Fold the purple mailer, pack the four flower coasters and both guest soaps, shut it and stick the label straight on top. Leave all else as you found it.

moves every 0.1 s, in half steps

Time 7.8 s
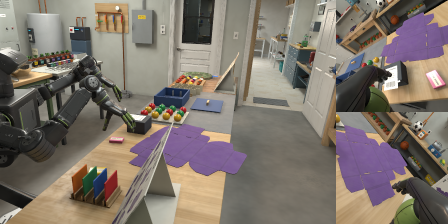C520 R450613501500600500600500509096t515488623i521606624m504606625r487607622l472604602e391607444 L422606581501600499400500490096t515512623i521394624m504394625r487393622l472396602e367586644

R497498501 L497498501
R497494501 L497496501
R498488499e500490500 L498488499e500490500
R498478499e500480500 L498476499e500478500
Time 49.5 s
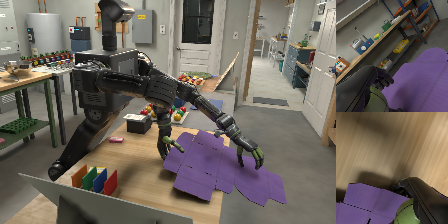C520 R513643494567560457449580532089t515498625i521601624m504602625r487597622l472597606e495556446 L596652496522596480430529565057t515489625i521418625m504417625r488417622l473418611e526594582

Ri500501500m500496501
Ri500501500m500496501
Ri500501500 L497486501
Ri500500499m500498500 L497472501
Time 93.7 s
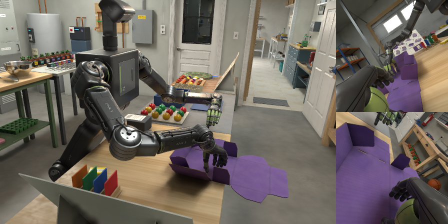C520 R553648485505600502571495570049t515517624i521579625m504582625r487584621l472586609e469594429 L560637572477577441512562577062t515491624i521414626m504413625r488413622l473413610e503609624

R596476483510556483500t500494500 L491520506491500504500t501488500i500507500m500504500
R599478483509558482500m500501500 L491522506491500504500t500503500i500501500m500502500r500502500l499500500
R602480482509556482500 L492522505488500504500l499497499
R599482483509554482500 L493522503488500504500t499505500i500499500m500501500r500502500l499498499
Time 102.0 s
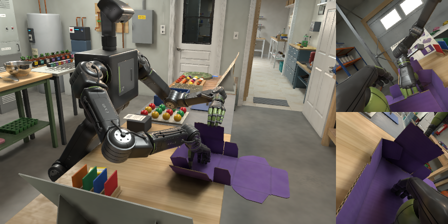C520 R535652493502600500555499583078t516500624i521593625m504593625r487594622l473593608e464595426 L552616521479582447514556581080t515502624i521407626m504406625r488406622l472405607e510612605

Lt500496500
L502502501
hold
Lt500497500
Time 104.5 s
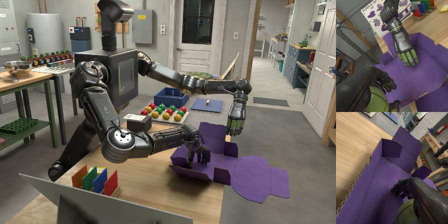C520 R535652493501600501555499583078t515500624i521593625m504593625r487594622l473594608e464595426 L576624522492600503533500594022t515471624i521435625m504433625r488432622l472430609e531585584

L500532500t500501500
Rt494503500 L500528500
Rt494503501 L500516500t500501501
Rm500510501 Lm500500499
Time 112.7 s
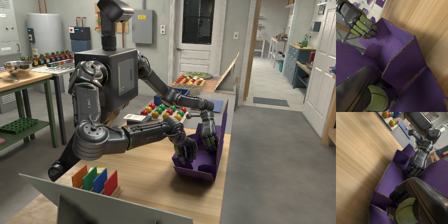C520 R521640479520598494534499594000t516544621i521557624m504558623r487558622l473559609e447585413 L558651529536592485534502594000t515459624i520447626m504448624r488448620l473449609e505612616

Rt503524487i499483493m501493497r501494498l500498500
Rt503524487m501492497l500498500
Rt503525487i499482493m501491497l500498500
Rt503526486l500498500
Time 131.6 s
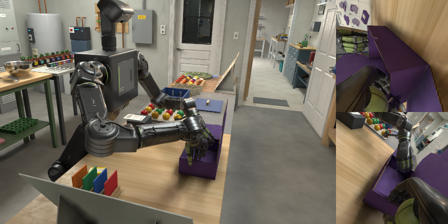C520 R528633474503600508531492595028t515525624i521568626m504569625r487569621l472571609e455583415 L555643530572568487525492596019t514471624i521437625m504437625r487436622l473434609e490619623

Ri500508501 L496468502504494535500t501502500i500497500m500497500r500497500l500497500
L495470501503494537500
L496470502504494535500t500503500i500497500m500497500r500497500l500496500
L496470502503494534500l500497500
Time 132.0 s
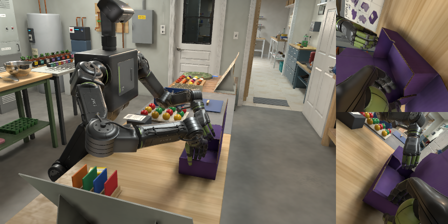C520 R528634474503600508531492595028t515525624i521568625m504569625r487569621l472571609e455583415 L552636531550586492523495597025t515474624i521433625m504433625r487433622l473430609e498616618

Ri500508502 L496470502503494534500t500503500i500497500m500497500r500496500l500497500
Rm499502502 L496472502504494535500l500498500
L496472502504494535500t500503500i500496500m500497500r500497500l500497500
Ri499509502 L496472502504494535500r500498500
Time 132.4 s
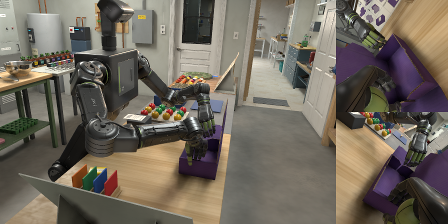C520 R528634474503600508531492595028t515525624i521568625m504569625r487569621l472571609e455583415 L550630532526597497519498598032t515477624i521430625m504430625r487429622l473427609e506613614

L496472502504494535500t500503500i500497500m500496500r500497500l500497500
L496472502504494535500i500498500
L499472509501496533500
L512472542487500525500
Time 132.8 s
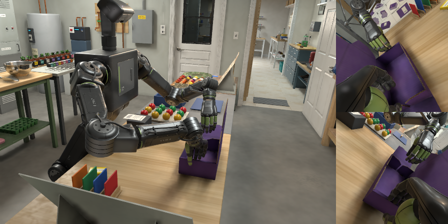C520 R528634474503600508531492595029t515525624i521568625m504569625r487569621l472571609e455583415 L548624534501600498516502599037t515479624i521427625m504427625r487426622l473425609e512609609

Ri500510501 L524474580472502516500t500501500l500499500
L531476600465504512500
Rm500501501 L532476601464504509500e472498551
Rm500501502 L531476596466504510500
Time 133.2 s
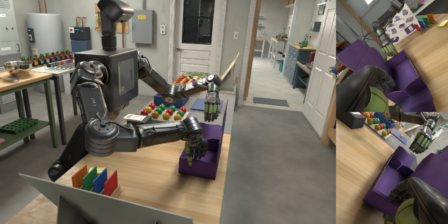C520 R528634474503600507531492595028t515525624i521568625m504569625r487569621l472571609e454583415 L555618554493596472518529594037t515479624i521427625m504427625r487426622l473424609e507608621

L530482590469504509500m500501500
Ri500511502 L525500578474502508500
L520522564479502508500i500499500r500502500l500502500
L516550547485502505500t501493500i500503500m500502500
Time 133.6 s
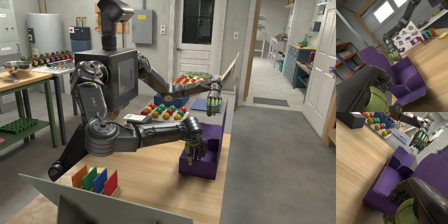C520 R528634474503600507531492595028t515525624i521568625m504569625r487569621l472571609e454583415 L559618568487589456517546587037t515480624i521427625m504427625r487427622l473424609e504607626

Rm500502502 L513570533489502503500t500497500m500503500r500503500l500503500
Ri500511502 L509580524493500503500t501491499i500505499m500503499
Ri500512502 L506576520496500502500t500501500i500499500m500501500
L503548511t501490498i500505499m500503499
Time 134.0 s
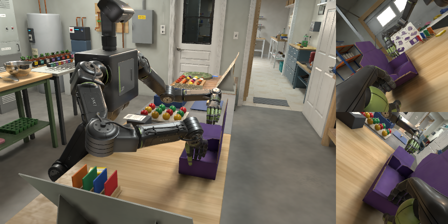C520 R528634474503600507531492595028t515525624i521568625m504569625r487569621l472571609e454583415 L561634574485585450517552584027t516473623i521431625m504430625r487430622l473427609e503610624

L502516504500500500500t499503501i500499501m500500501
hold
L501498498i500498501
hold
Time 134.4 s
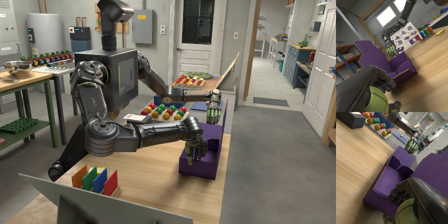C520 R528634474503600507531492595029t515525624i521568625m504569625r487569621l472571609e455583415 L561636575485585449517553583029t515475624i521430626m504430626r487430622l473427609e503610624

Ri500512502
Lt500501500
L503500499
hold
Rm500501502
Ri499513502
hold
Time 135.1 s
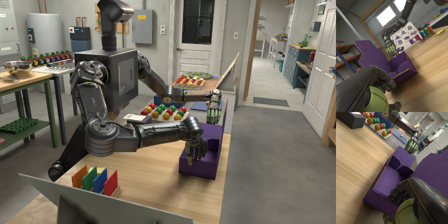C520 R528634474503600507531492595029t515525624i521569625m504569625r487569621l472571609e454583415 L561636575485585450517552584031t515476624i521430626m504430626r487430622l473427609e503610624

L497504486489500503500t500502500i500498500m500498500r500498500l500498500
Rm499501502 L493510465472498508500
L490504452469498509500t500503500i500497500m500496500r500497500l500497500
Ri500511502 L487486448482498506500
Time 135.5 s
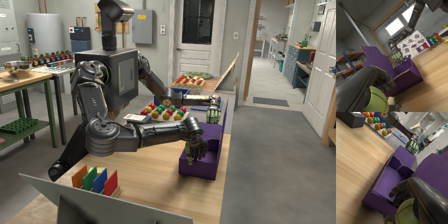C520 R528634475503600507531493595031t515525624i520580627m504563622r487569621l472571609e455583415 L560636568482574435513567573034t515478624i521428626m504430625r487427622l473425609e502613620

Ri501493499m500507505 L485476444493500503500t500504500i500496500m500491501r500496500l499497500
Ri501489498m500510506 L481480439495500504500m500492501
Ri500490498m500512507 L479492434495500504500t500505500i500496500m500492500r500496500l500496500
Ri500495499m500513507 L481500430493502503500l500497500
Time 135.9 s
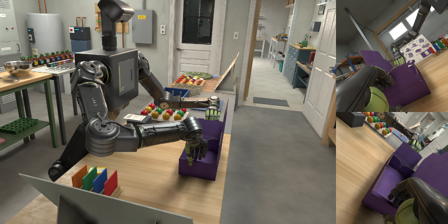C520 R528634474503600506531493595026t515525624i521570625m504562622r487569621l472571609e455583415 L556631555480570431511572569045t514483624i521424626m504420625r487423622l473421609e499617616

Rm499515507 L483496436491502504500t501503500i500497500m500496500r500497500l500497500
R495524497m499516507 L482498440489500503500l500498500
Rm499516507 L482502440492500502500m500499500
Rm499517507 L482504440495500501500t500501500
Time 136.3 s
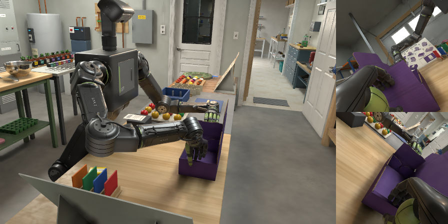C520 R528634474503600506531493595027t515525624i521569625m504565623r487569621l472571609e455583415 L552631542478564427510576564050t515485624i521422626m504418625r487421622l473419609e497621609

Rm499517508 L483504443503500499500t500502500i500498500m500499500r500498500l500498500
Rm499518508 L487504452514500497500m501500500
L489508461531500491500t500505500i500493500m500497500r500495500l500496500
Rm499519507 L489510463549500485500i500491500
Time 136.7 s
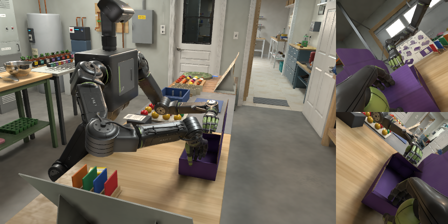C520 R528634474503600506531493595027t515525624i521569625m504565624r487569621l472571609e455583415 L549633534481573434512568572052t515487624i521422625m504418625r487419622l473416609e496622606

Rm499520507 L491514469557498483500t500504500i500490500r500496500l500497500
L494520475556498485500i500496500m500497501
Rm498521506 L498528485550500486500t500495500i500503500m500500501r500504500l500504500
Rm498521506 L500538493542500488500t501483499i500510500m500504500
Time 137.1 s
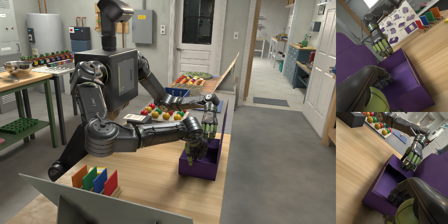C520 R528634474504600507532493595027t515525624i521569625m504566624r487569621l472571609e454583415 L548639529492596473518528594057t515488624i521415625m504415625r487417622l473416610e501619608

Rm498522506 L504548505539500489500t501474496i500515499m500508499r500506500l500505500
L507552519539500489500t501482497i500510499m500506499
L508542521531500491500t499509501i500501500m500504501
Rm498521506 L504522512t499517503m500501501
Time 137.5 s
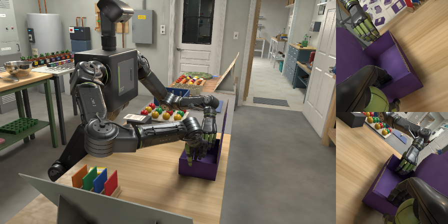C520 R528634473504600507532493595028t515525624i521569625m504567624r487569621l472571609e454583415 L549648533499600495519505598032t516470622i521424625m504422625r487421622l473419610e504616607

Rm498522506 Lt499515502i500497501
Rm499519505 Lt500505500
hold
L502504504503504499500t500494500i500505500m500501500l500504500
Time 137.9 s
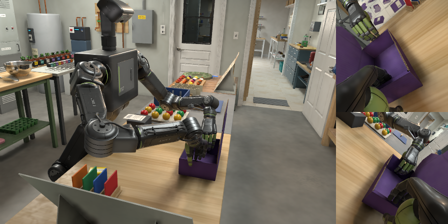C520 R528634473504600507531492595029t515525624i521569625m504570625r487569621l472571609e454583415 L549648533500600497520503598048t515484624i521421626m504421625r487421622l473419610e504616607

Rm499518505 L505508508505508499500t500495500
L506508509505508499500t500495500i500501500
Rm499516505 L505506508504506500500t500496500m500501500l500503500
Lm500501500l500504500
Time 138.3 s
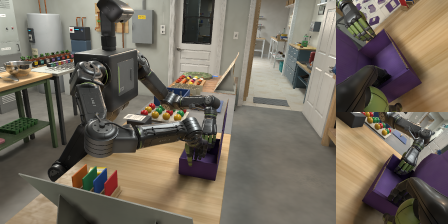C520 R528634473504600507532492595030t515525624i521569625m504571625r487569621l472571609e454583415 L550649533501600500525500597043t515478624i521420626m504420625r487420622l473424610e506615607

Rm499514505 Lt500497500i500501500m500501500
Rm499514506 Lt500497500m500501500r500501500l500499500
Rm499513506 Lt500497500
Lt500497500i500501500m500501500
Rm499513505 Lt500497500i500500499m500501500r500501500l500499500
Lt500497500m500501500r500501500
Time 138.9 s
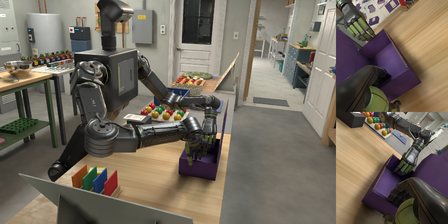C520 R528634474504600507531492595029t515525624i521569625m504570625r487569621l472571609e454583415 L550649534501600500525500597039t515473624i521419626m504419625r487420622l473423609e506615607

Lt500497500m500501500r500501500
Lt500497500r500501500l500499500
Rm499513505 Lt500497500m500501500r500501500
Li500500501r500501500
L502504504t500498500m500501500l500499500
Lt499498500r500501500
Rm499512505 Li500500499m500501500r500501500
Lt500499500i500501500l500499500
